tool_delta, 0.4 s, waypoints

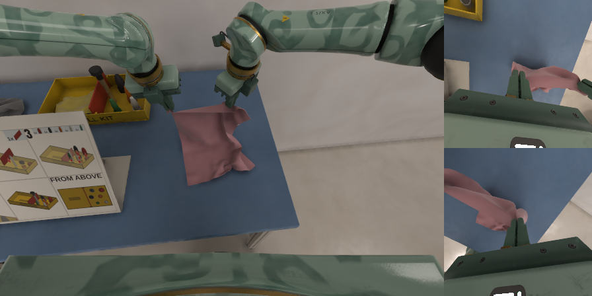R 23 396 405, -14 98 16, 64 -3 77, 2. L -144 394 391, 9 97 22, 99 -11 4, 2. Base. Head 0 57. Camera 593, 0 84 54, 100 0 0

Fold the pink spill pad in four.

R510510527498502500499 L512493527500503501501 B500500500
